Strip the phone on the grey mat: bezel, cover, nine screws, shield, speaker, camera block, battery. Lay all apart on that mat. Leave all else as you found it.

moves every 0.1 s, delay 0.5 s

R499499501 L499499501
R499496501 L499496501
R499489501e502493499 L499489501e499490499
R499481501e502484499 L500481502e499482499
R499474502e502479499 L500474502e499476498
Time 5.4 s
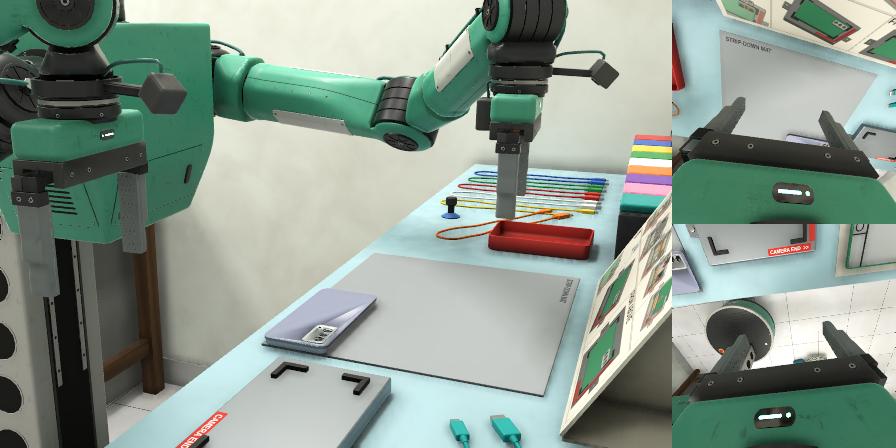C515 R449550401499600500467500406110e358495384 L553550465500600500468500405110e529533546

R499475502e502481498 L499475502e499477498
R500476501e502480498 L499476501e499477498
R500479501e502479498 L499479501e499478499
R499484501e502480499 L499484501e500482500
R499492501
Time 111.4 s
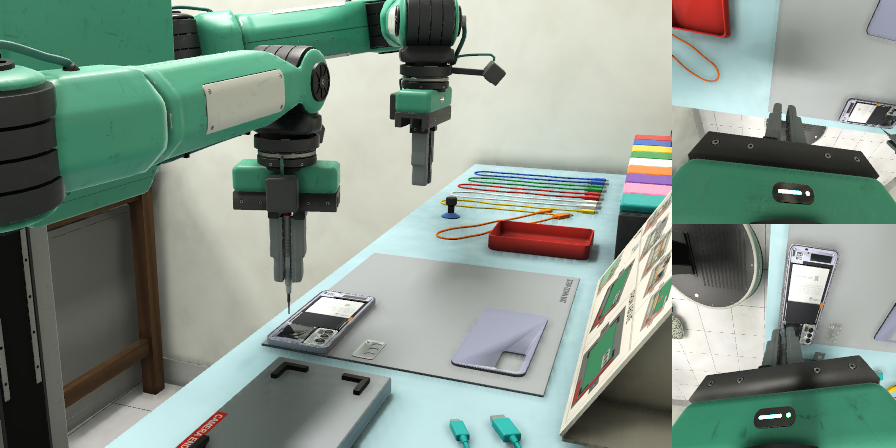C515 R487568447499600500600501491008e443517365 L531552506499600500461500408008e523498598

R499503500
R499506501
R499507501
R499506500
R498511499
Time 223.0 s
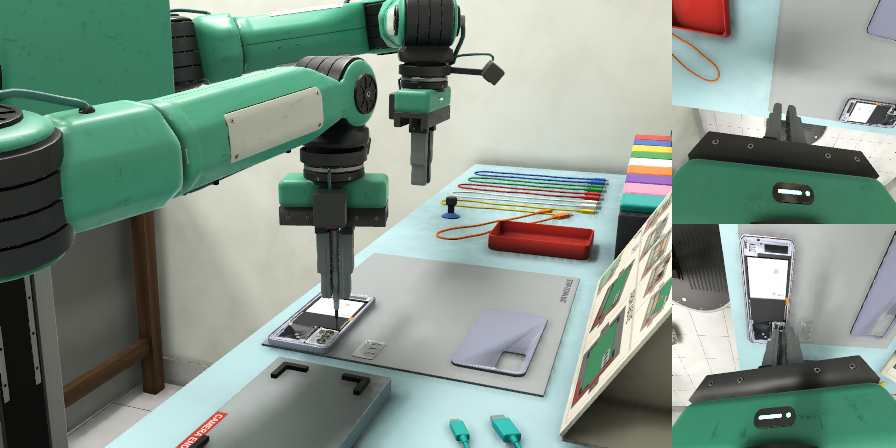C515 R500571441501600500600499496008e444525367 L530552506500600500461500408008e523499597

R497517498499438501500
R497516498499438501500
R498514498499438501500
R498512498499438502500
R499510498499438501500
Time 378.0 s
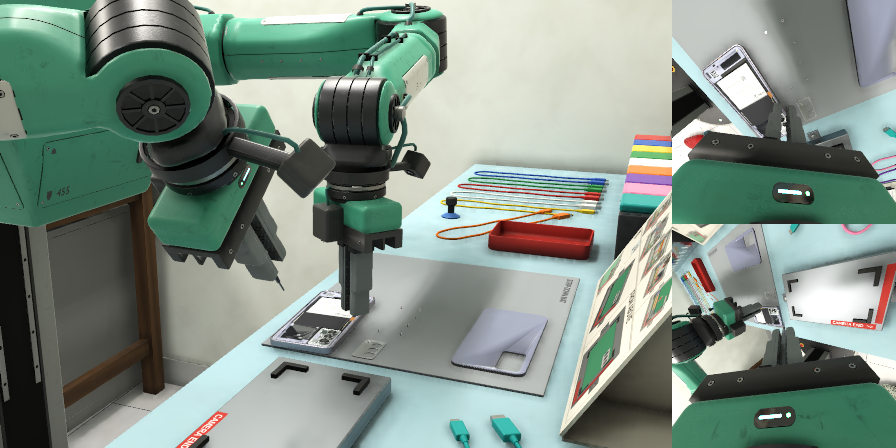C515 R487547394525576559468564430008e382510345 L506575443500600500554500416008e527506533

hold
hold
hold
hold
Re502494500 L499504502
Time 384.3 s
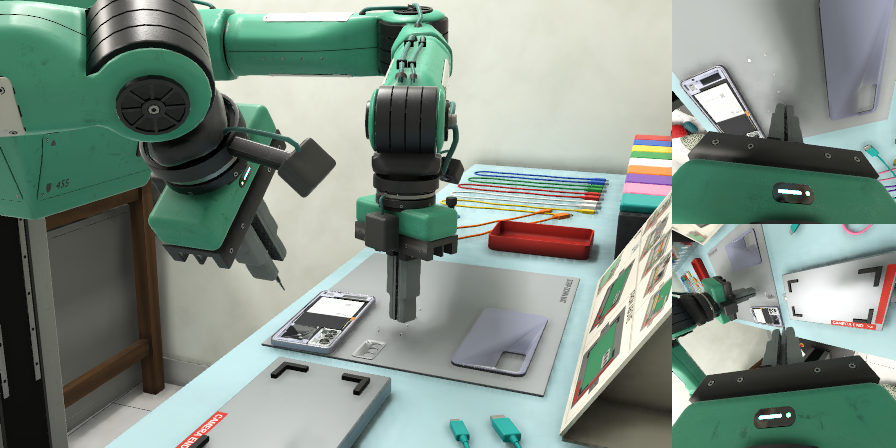C515 R487547394525576559468564430008e382508345 L522578444500600500565500424002e528506535

hold
hold
L499499501500500500514
L499499501500500500506
hold
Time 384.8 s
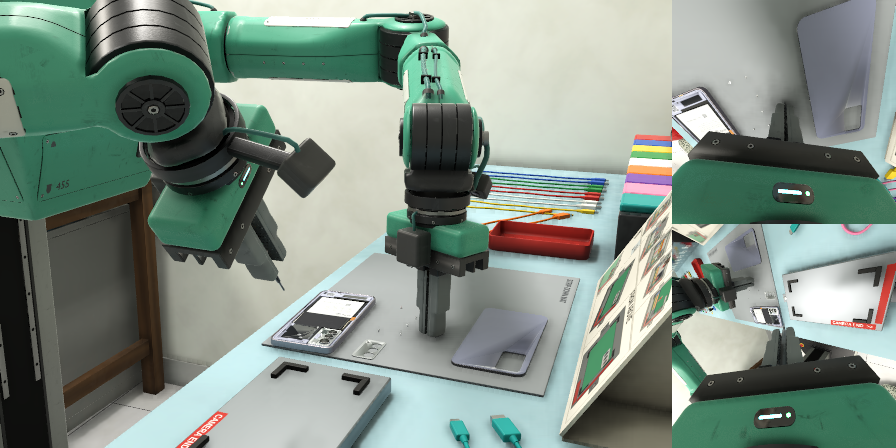C515 R487546394525576559468564430008e382508345 L528582445500600500565500424002e528508536

hold
hold
hold
hold
hold
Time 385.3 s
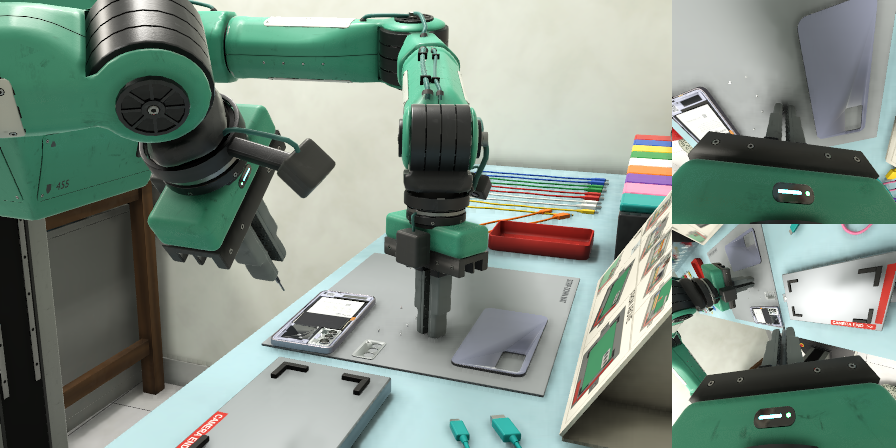C515 R487547394525576559468564430008e382508345 L528582445500600500565500424006e528509536

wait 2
L500492501500503500500
L500484502500506500503
L500473504500511500500
L499468510500516500500
L501471522500518500500
R500500504498500500500 L502480534500518500500e505487531
R502506519491500503500e516496499 L502486541500518500500e505489536
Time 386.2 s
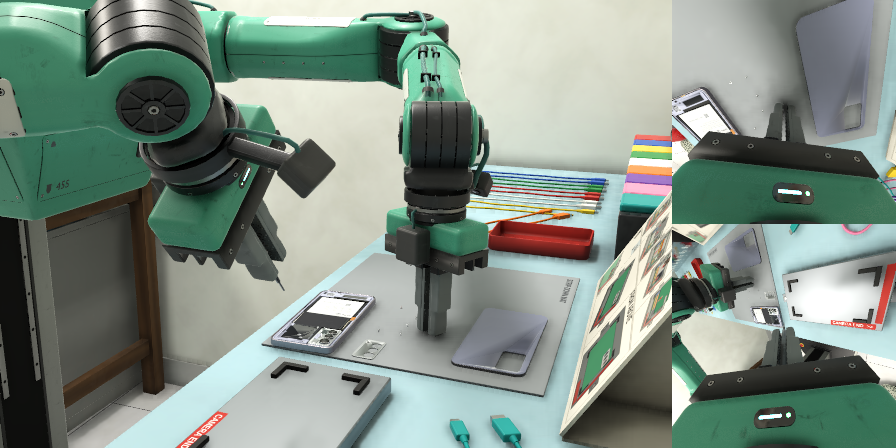C515 R487547394525576559468564430008e382508345 L529580444500600500563500422008e528508536

R503512535484499507500 L501487542500519500500
R504514544480499508500 L502486542500518500500
R503517544480500509500 L502488543500518501500
R503516543480501508500 L502487542500518501500
R503515543480500508500 L501486541501518500500
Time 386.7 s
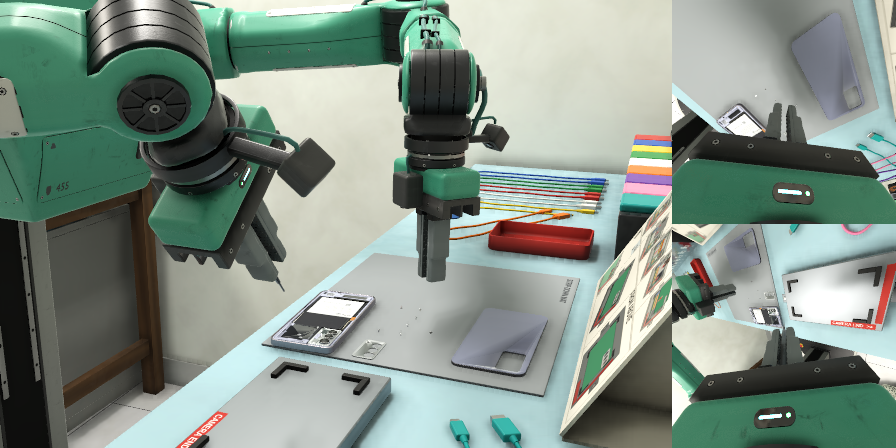C515 R487547395525578558468563429008e382509345 L529568454500600500539500408008e530501545

R503515543480500508500 L501486542501518500500e496494538
R504514543481500508500 L501487542500518500500e494494538
R505510541484500507500 L502487542500518500500e492496539
R507507537489500505500 L502487542500518500500e490498539
R508503532495500502500 L501486541501518500500e489498539
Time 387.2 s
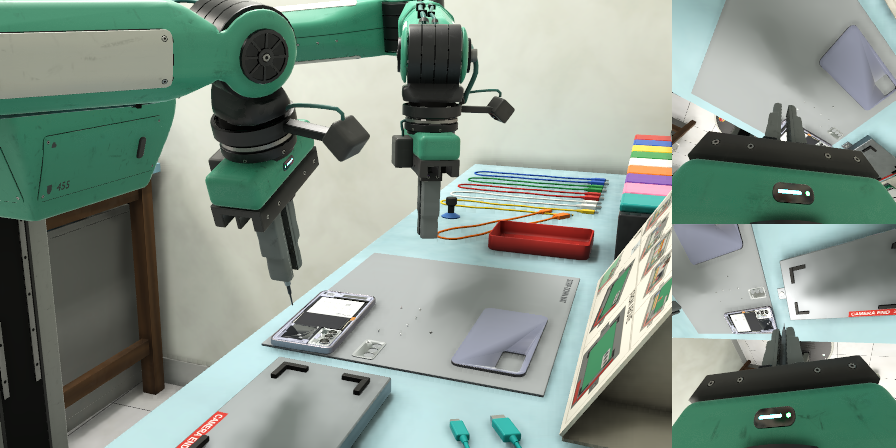C515 R489555414513594531462534414008e403504347 L530562474500600499510499400008e531498566

R509500528 L500487538501517500500e488497536
R505499517500500500500 L499492524501511500500
L500496509
hold
R499500499
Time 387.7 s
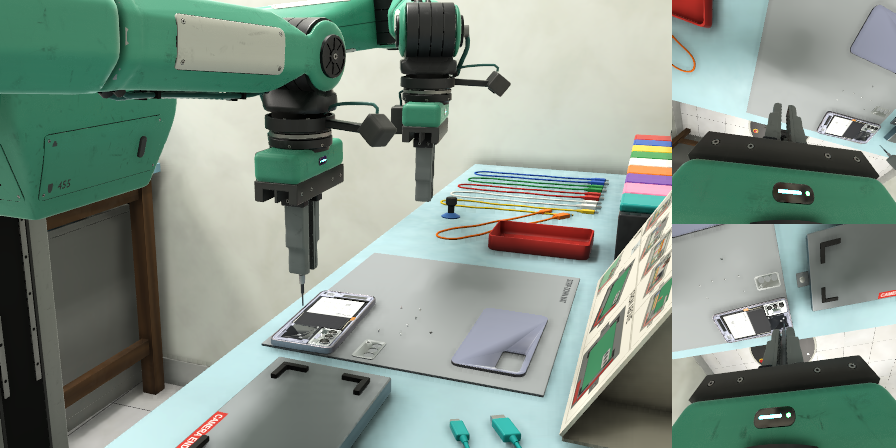C515 R491561435501600501460501409008e436498360 L531556495500600499477499403008e527496588

hold
hold
R499499500
hold
hold
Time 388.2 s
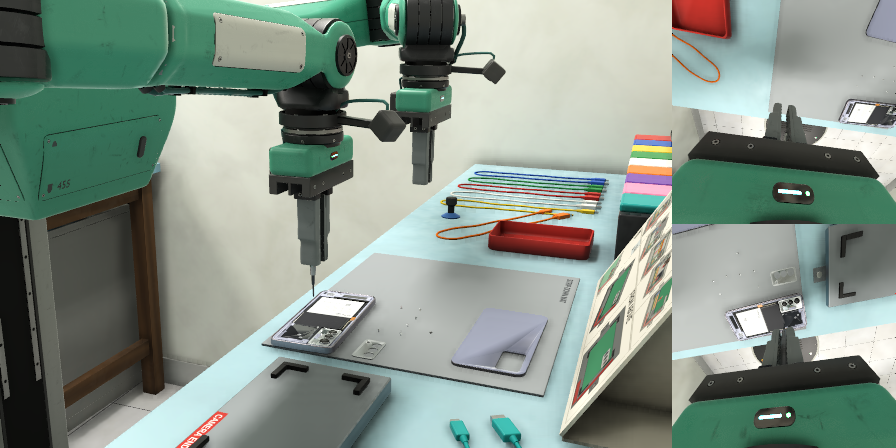C515 R494562443500600500460500409008e443497366 L531552506500600500461500408008e523495598

hold
hold
R498499499 L498499500
L498499499
R499499499
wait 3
Re500513498
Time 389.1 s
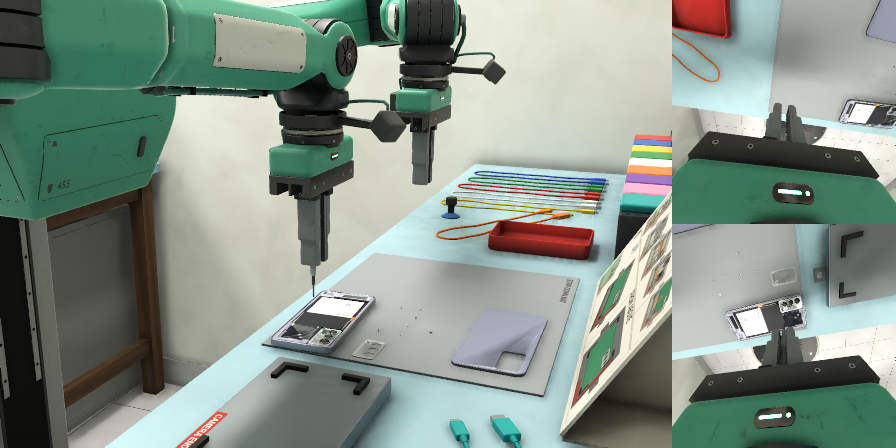C515 R494562443500600500460500409008e443497366 L531552506500600500462500408008e523495598

Re500527497
Re501535498
R499500500e500535499
Re502535503
Re501535503
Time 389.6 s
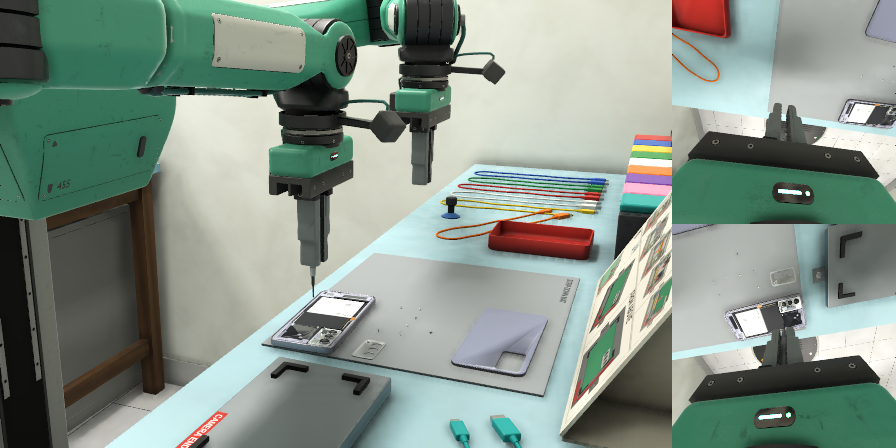C515 R494562442500600500460500408008e443497366 L531552505500600500462500408008e523495597

Re501530504
hold
hold
hold
R499502500500525500500
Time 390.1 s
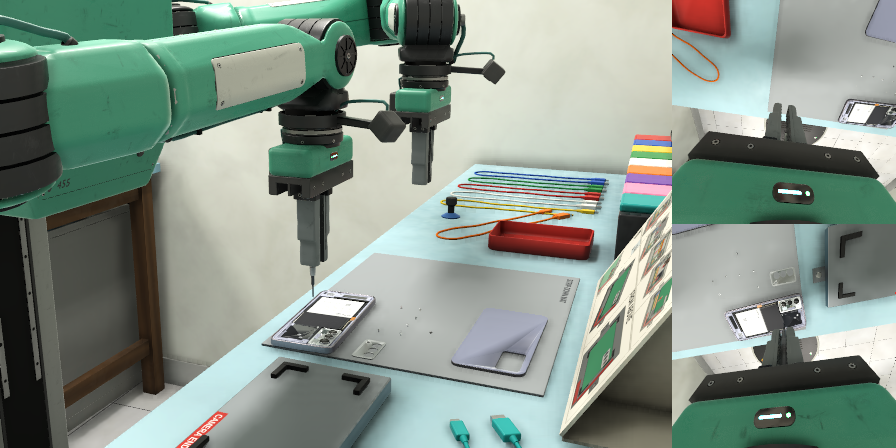C515 R494562442500600500460500408008e443513365 L531552505500600500462500408008e523494597

R500505500500550500500
R500509500500561500500
R500511500500561500500
R500512500501562500500
R500509500500562499500
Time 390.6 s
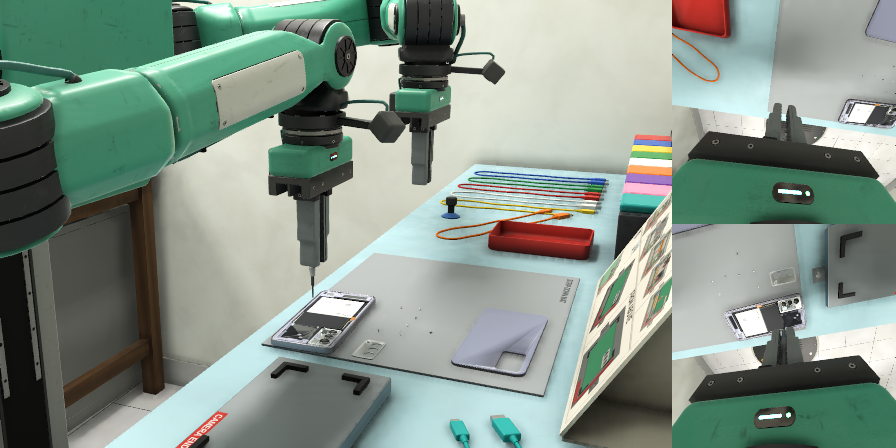C515 R494562442500600500457500410008e443520366 L531552505500600500462500408008e523495597

R499505501500562499500
R499501501500562500500
R499499501500563500500
R498499500500559500500e501493499
R498499500500537500500
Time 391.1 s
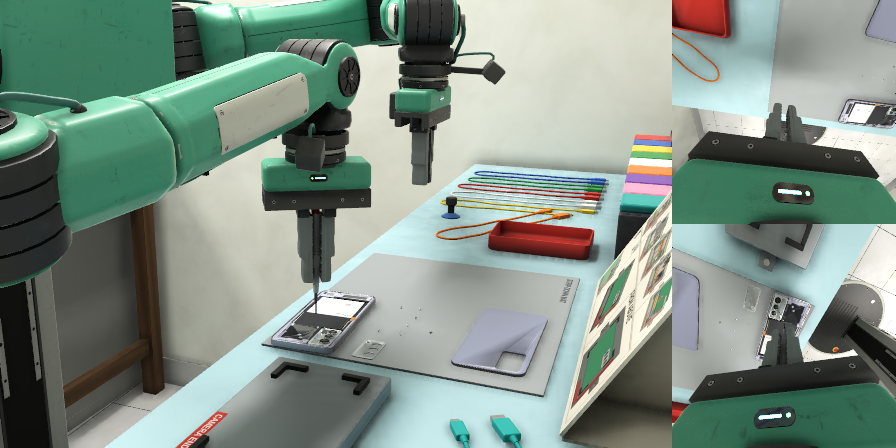C515 R495567442500600500400500496008e443525367 L531552505500600500462500408008e523495597

R499498500500515500500
hold
hold
hold
hold
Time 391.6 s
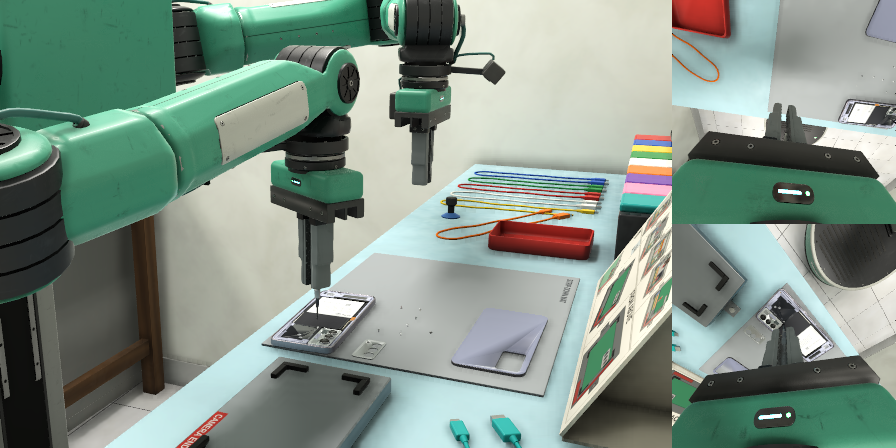C515 R494568442500600500448500586008e443528367 L531552505500600500462500408008e523495597

hold
R499503500
R499506500
R499506499e499499499
R499505499e499499499
R499504500
R498505500500504500500
R498506500500521500500
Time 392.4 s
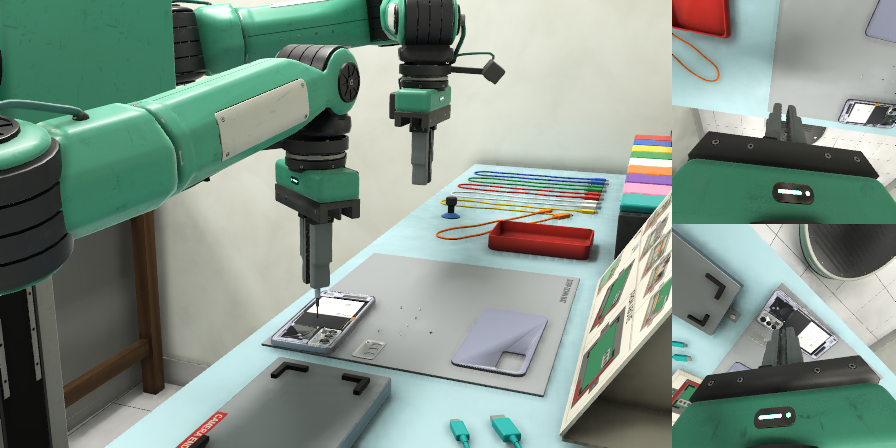C515 R494568443500600500453500588008e443527367 L531552505500600500462500408008e523495597

R498506501501541500500
R499506501501552501500
R499506501500550501500
R499506500500532500500
R499505500500510500500
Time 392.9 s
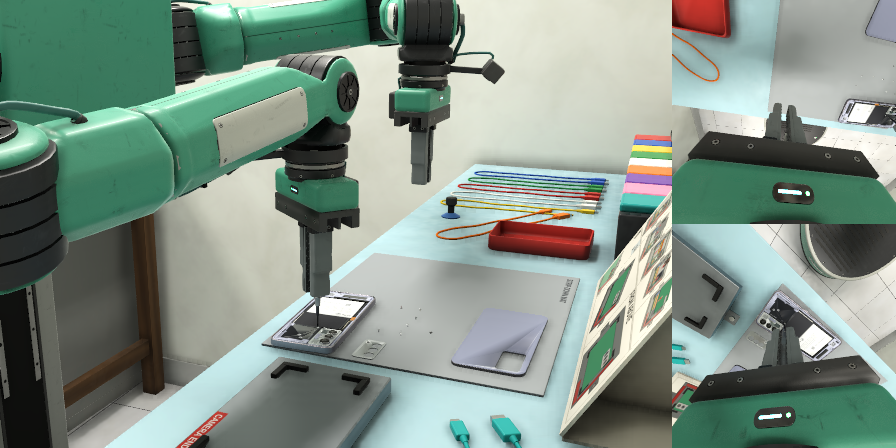C515 R494570442500600499455501589008e443526367 L530552506500600500462500408008e523495597

R499505499500479500500
R499505499500454500500
R499504499500442500500 L499499500
R499504500500439500500
R499503500500438500500
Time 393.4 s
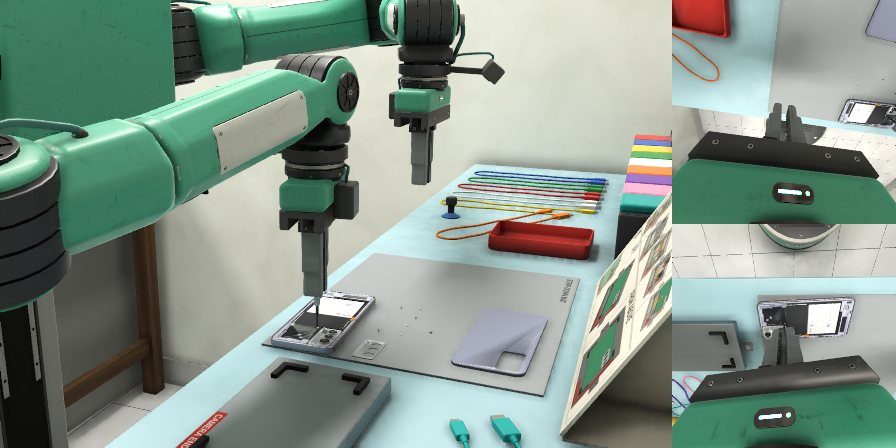C515 R494570443500600500522500598008e443530368 L531552505500600500462500408008e523495597

R499503500500438500500
R499504500500439500500
R499504500500439500500
R499503500500438501500
R499503500500438501500
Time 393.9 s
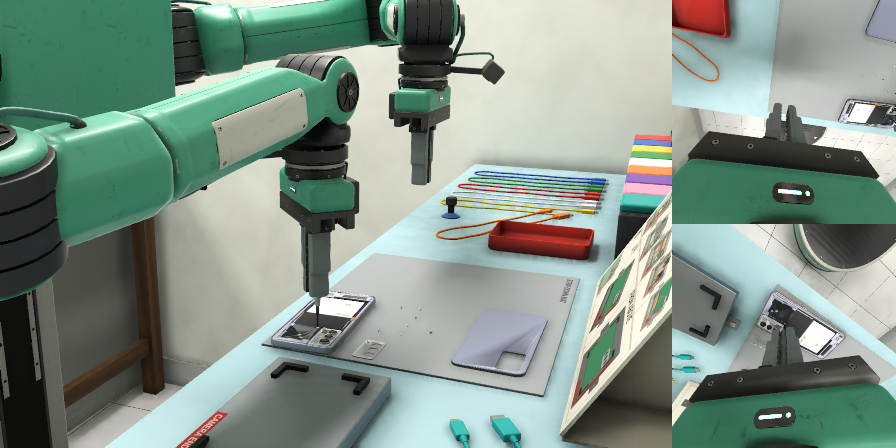C515 R494570442500600500464500593008e443527367 L531552505500600500462500408008e523495597

R499504500500438501500
R499503500500440500500e501493500
R499500500500449500500
R499496501499461500500
R499496501499478500500
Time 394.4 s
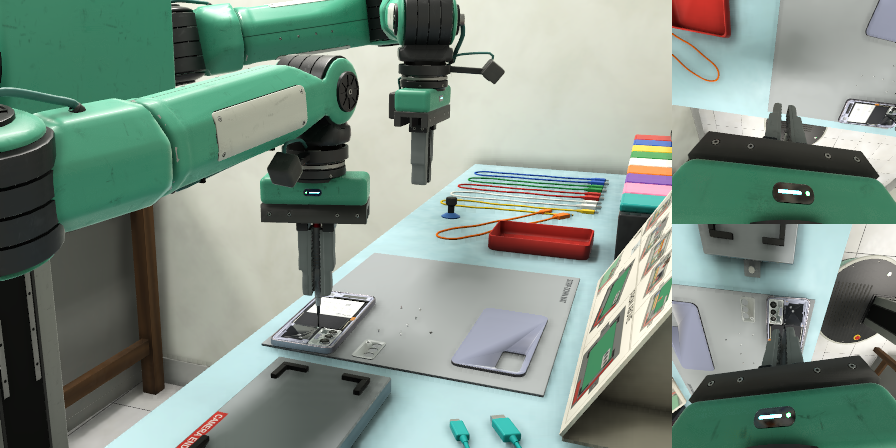C515 R495570442501600500400501500008e443524366 L531552506500600500462500408008e523495597

hold
hold
hold
R496483492506498497500
R494468483512497494500
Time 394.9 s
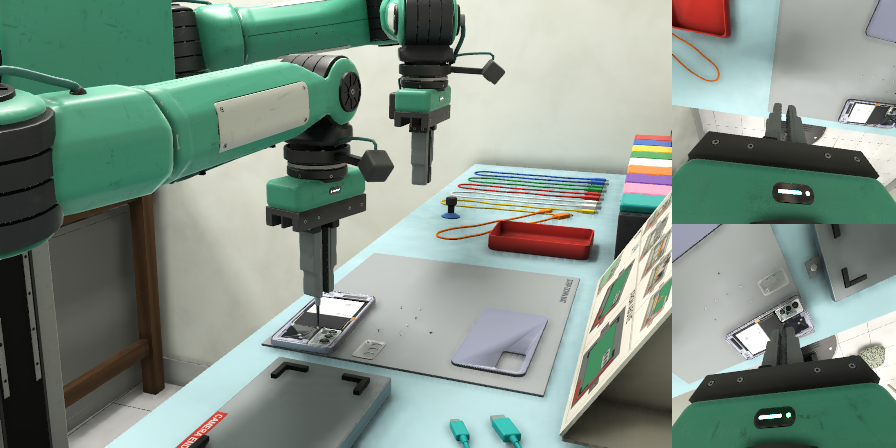C515 R495570442500600500441500419008e443520366 L531552505500600500462500408008e523495597

R491465468516497492500
R490474458517496492500
R490480449518496491500
R491483446518496491500 L498500498
R490484445518496491500 L492503488
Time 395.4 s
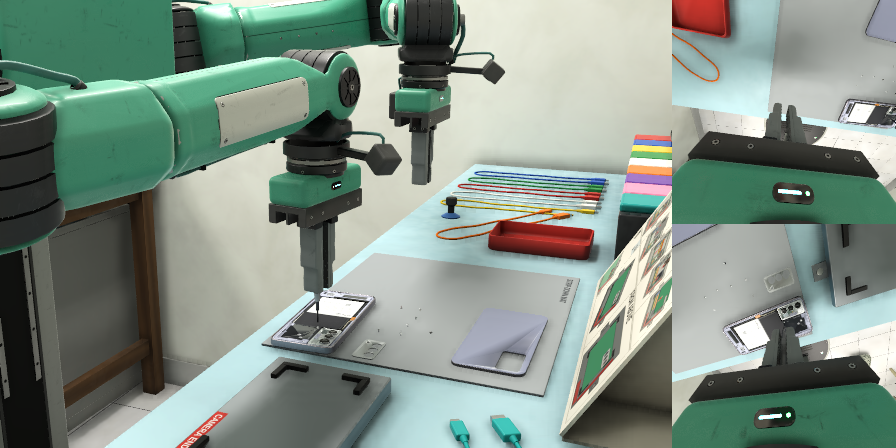C515 R495568442502600502448503415008e441519365 L531552506500600500462500408008e523495597

R490484445518496491500 L485506476
R490484445518496490500 L481508469
R491484448517497491500e457496497 L480507469500499500500
R494489467510498494500 L480507470
L480508470e507500465
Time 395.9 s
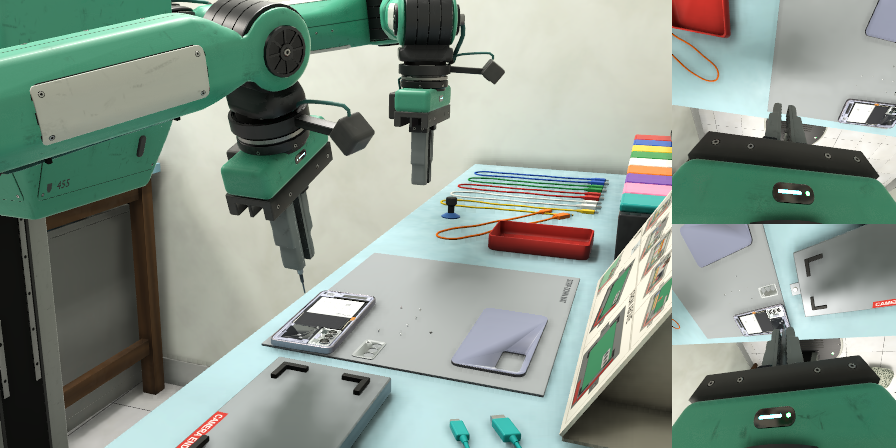C515 R491554420515593533456536418008e408520349 L530552505500600500462500408008e523495597

R500499502500499500500 L481508470499499500500
L481507470
R499499501 L480507470
L480508470
L481508470500499500500
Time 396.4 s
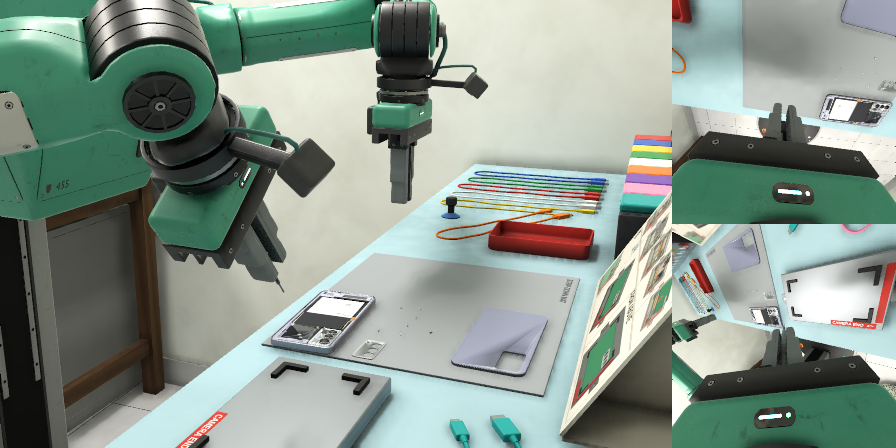C515 R487547394525577559468564430008e383519346 L522556490500600501462501407008e528496582

L481507470e500503463
L480507470499499500500e498502463
L480507470
L481508470
L482507470499499500500
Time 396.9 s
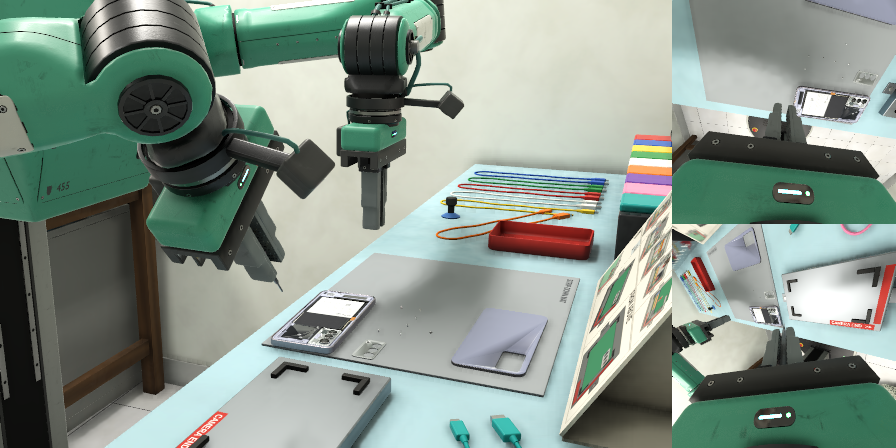C515 R487547394525576559469564430008e383519346 L512560474500600500463500407008e531497564

L483510473
L484512477
L489515483500500500500
L493517488e496508484
L495519491
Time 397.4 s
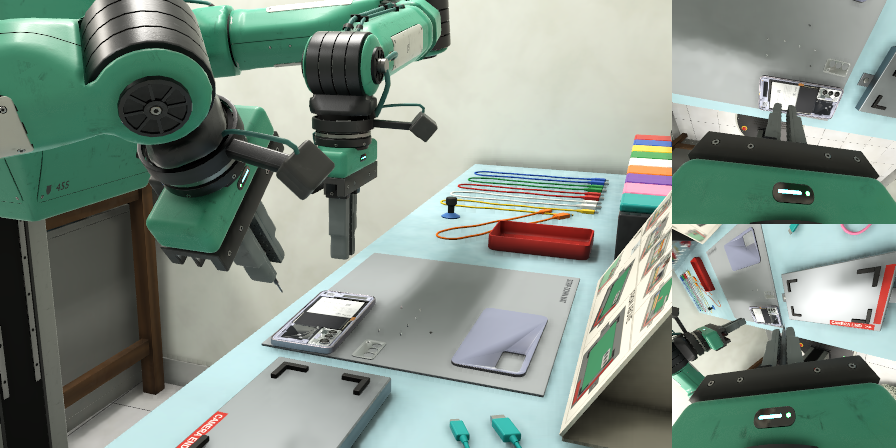C515 R487547394525577559469564430008e383519346 L502565457500600500465500406008e530498545

L495518492
L497512496
hold
hold
hold
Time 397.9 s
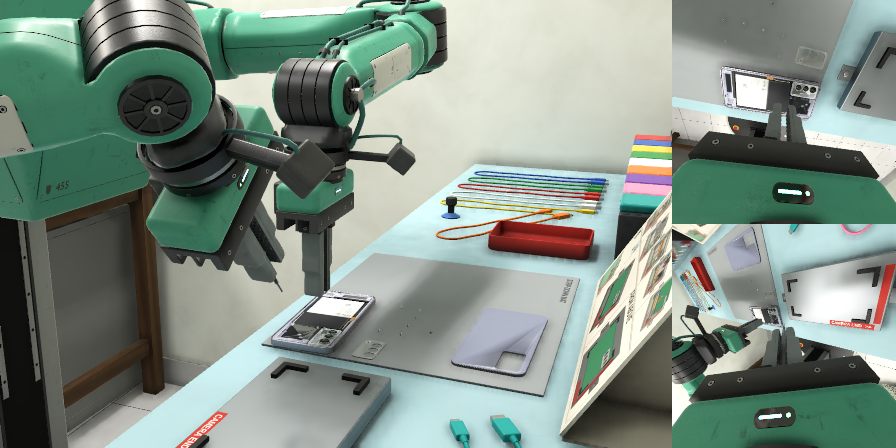C515 R487547394525577559469564430008e383519346 L496572446500600501466501406008e527503532

hold
hold
hold
L499499501
hold
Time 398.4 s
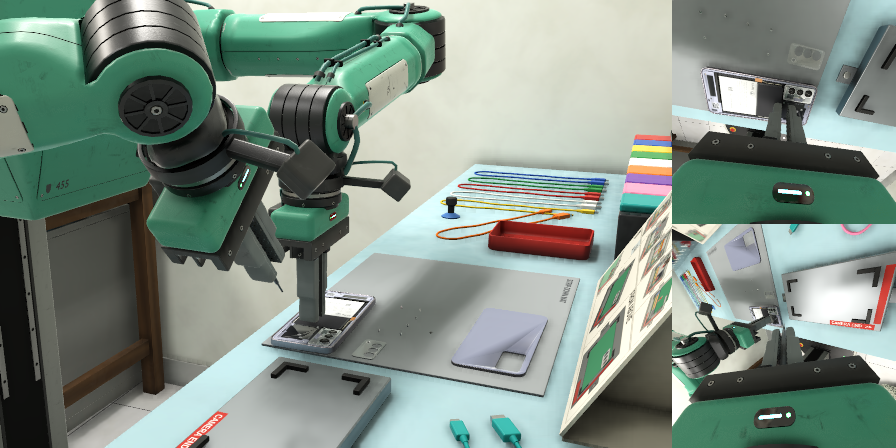C515 R487547394525577559469564430008e383519346 L495577443500600500466500406008e526506529

R500499503 L499499502
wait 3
L500504502500500500503
L500509502500500500503
L499509502500500500496
L499505501
L499502501
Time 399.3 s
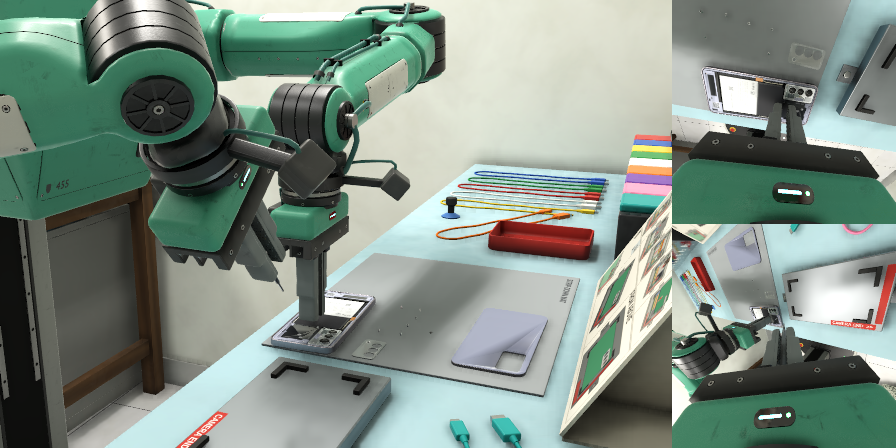C515 R487547395525577559469564430008e383519346 L495577444500600500466500406008e526506529

hold
hold
hold
L500499501
hold
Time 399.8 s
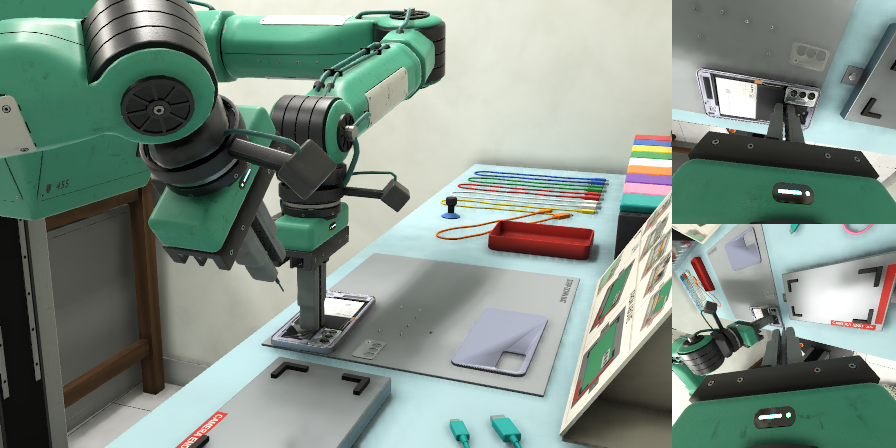C515 R487547395525577559469564430008e383519346 L495580444500600501466500406005e526508529

hold
L499500501
hold
hold
hold
hold
L499500501499500500504
L499500501499500500504
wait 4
L499500501500500500503
L499500501500500500503
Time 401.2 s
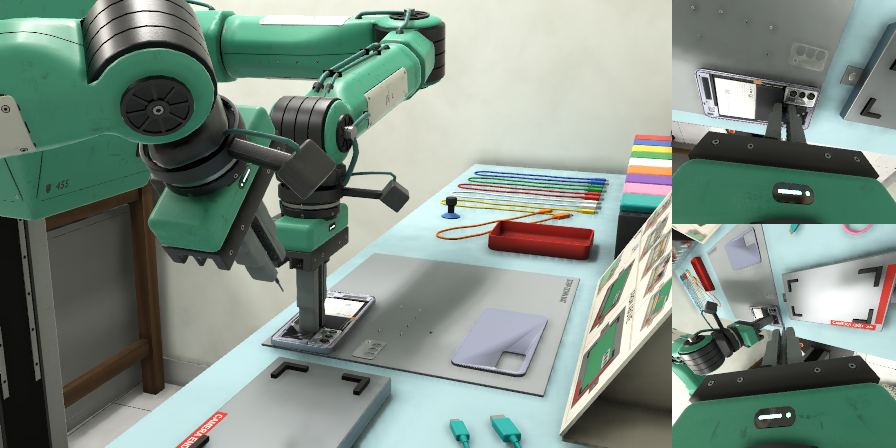C515 R487547395525577559469564430008e383519346 L495580444500600500466500406008e526508529

L500500502500500500495
hold
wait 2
L499499501
L499497501
L499496501
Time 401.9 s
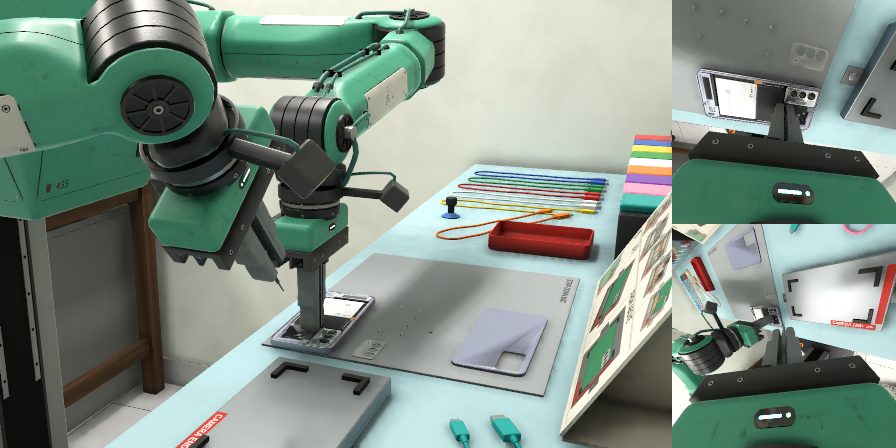C515 R487547395525577559469564430008e383519346 L495580444500600500466500406002e526508529

L500495501
hold
hold
hold
hold
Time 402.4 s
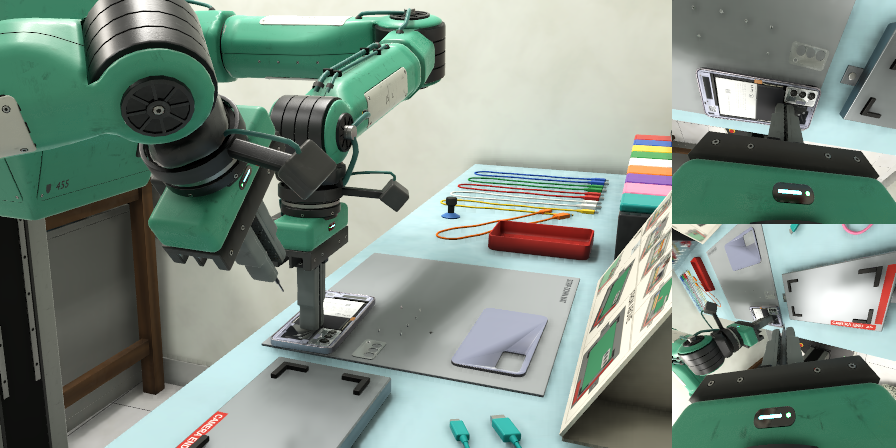C515 R487547395525577559469564430008e383519346 L495580444500600500466500406002e526508529

hold
L503498504
L508497507
L515497511
L520497514
L523498515
L523499515e504496517
L523500515e504498517
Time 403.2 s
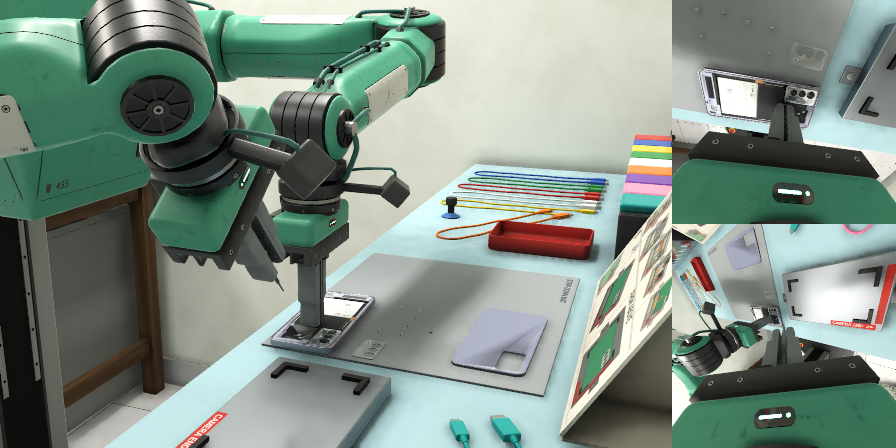C515 R487547394525577559469564430008e383519346 L495579444500600500466500406002e527507530

L523499515e504501518
L522499516e503501517
L520502515e503502515
Re502503500 L516506510e502504510
L509509506
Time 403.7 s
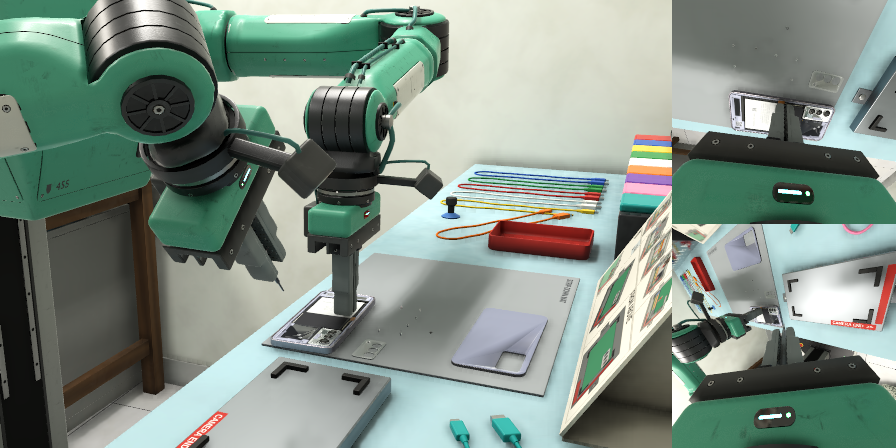C515 R487547395525577559469564430008e383519346 L505578450500600500466500406002e529506538

L503510504
L501504502
hold
L499500501
hold
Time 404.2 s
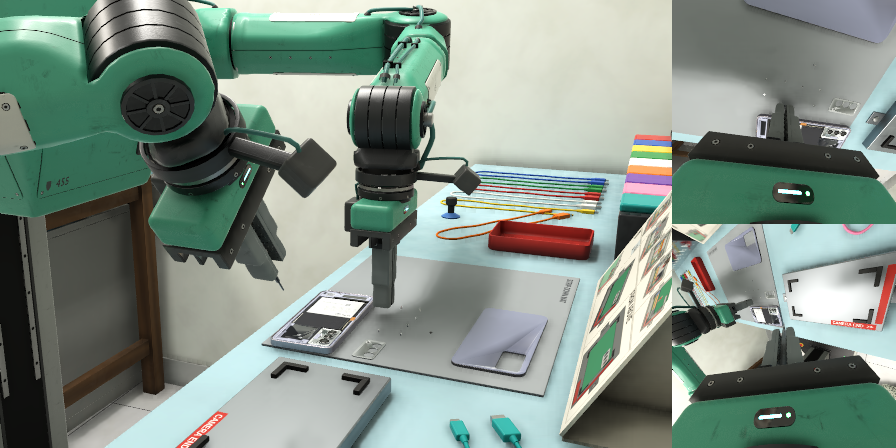C515 R487546395525577559469564430008e383518346 L516579457500600500466500406002e531506547

hold
L499499501500500500507
hold
hold
hold
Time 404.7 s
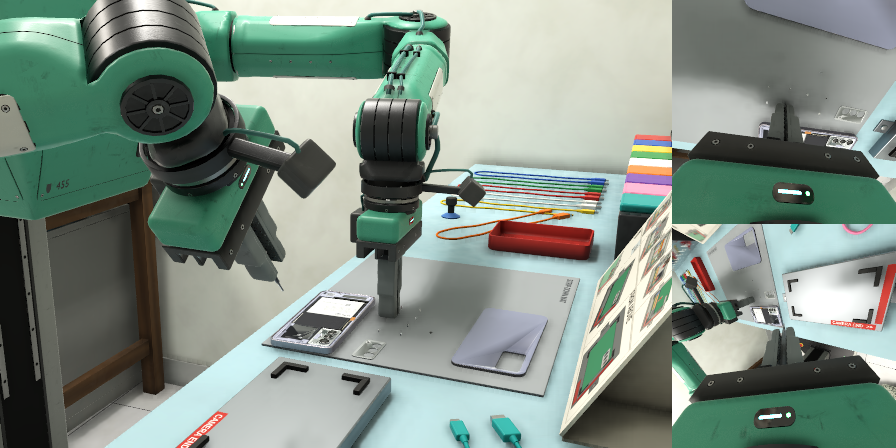C515 R487547395525577559469564430008e383519346 L517582458500600500466500406002e531508548

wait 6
L499493501
L496486499
L484483490
L471485481
L462490474e493494466
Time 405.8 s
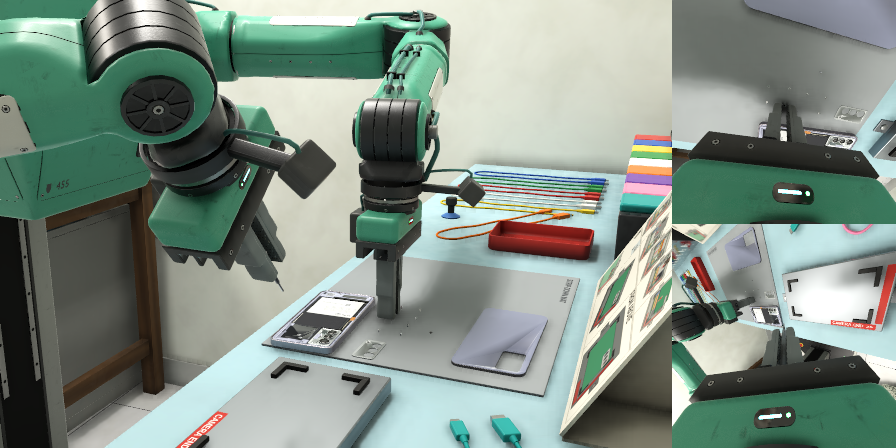C515 R487547395525577559469564430008e383519346 L517582458500600500466500406009e531508548

L461496473
L467502479
L477505486
L488504493
hold
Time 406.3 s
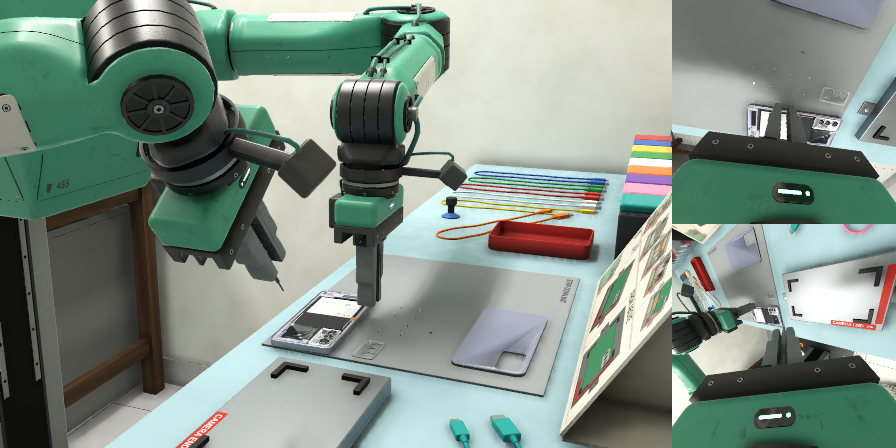C515 R487547395525577559469564430008e383519346 L509576452500600500466500406009e530506543

hold
hold
hold
hold
hold
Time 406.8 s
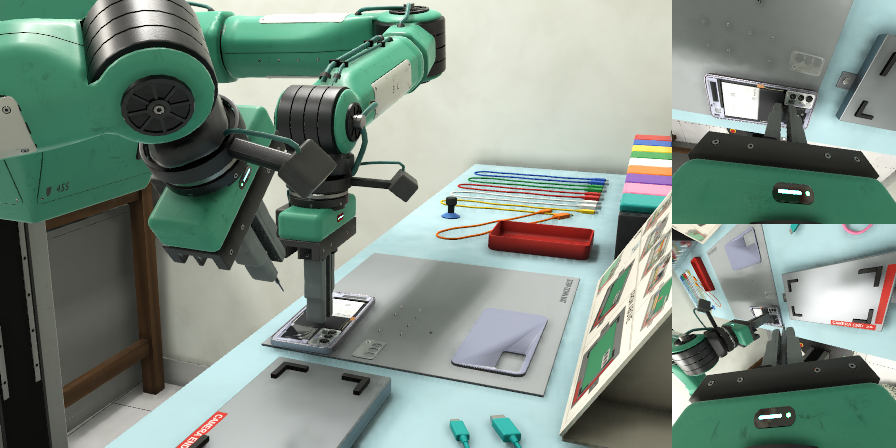C515 R487547395525577559469564430008e383520346 L497577443500600500466500406009e526506530

L499504501
L499508500
L500508500
L500504500
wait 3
L499500501500500500497
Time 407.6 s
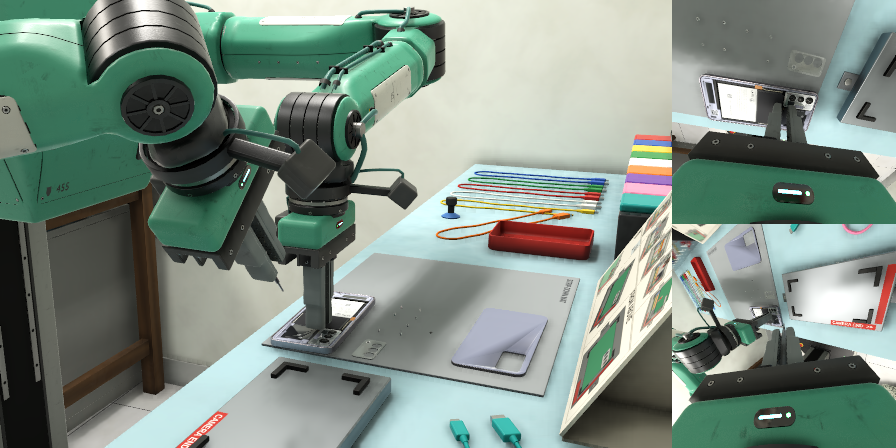C515 R487547395525577559469564430008e383520346 L497580443500600500466500406009e526507529

hold
hold
hold
hold
hold
L500499501
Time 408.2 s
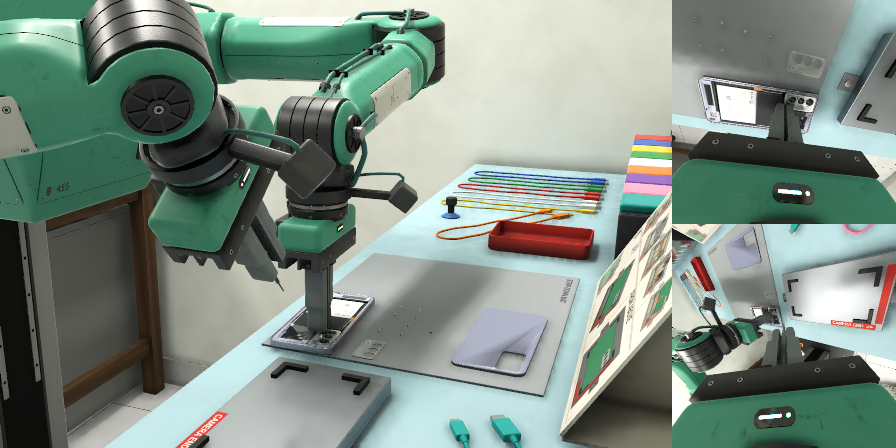C515 R487547395525577559469564430008e383520346 L497580443500600500466500406002e526508529

L500497501
L500496501
L500496502
L500497502
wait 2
L499499501
hold
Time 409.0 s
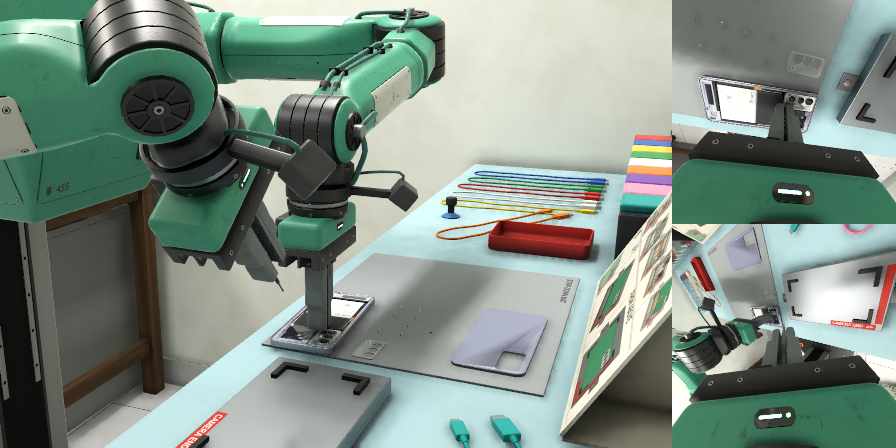C515 R487547395525577559469564430008e383520346 L497580443500600500466500406002e526508529

hold
L504497503
L510496506
L517497509
L521498512
L523499513e505498517
L523499512e504498516
L523500512e504500514
